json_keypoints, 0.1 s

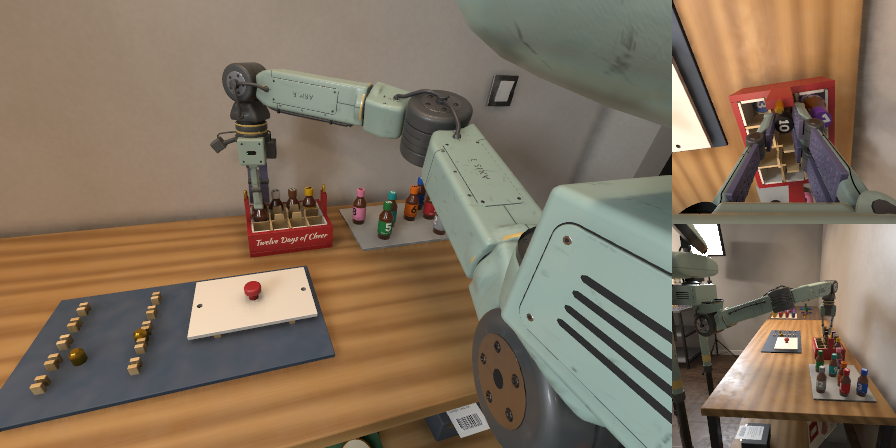R 798 218 110, 0 0 -100, 99 -14 0, 20. Base. Camera 131 222 418, 83 -24 -50, -26 -97 3
{"arm": {"points": [797.5, 217.9, 230.2, 777.9, 221.0, 110.2, 817.5, 215.3, 110.2]}, "base": [0.0, 0.0, 0.000]}

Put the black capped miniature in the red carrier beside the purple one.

{"arm": {"points": [797.5, 217.8, 230.5, 770.5, 222.0, 110.5, 824.9, 214.2, 110.6]}, "base": [-0.2, 0.0, 0.000]}
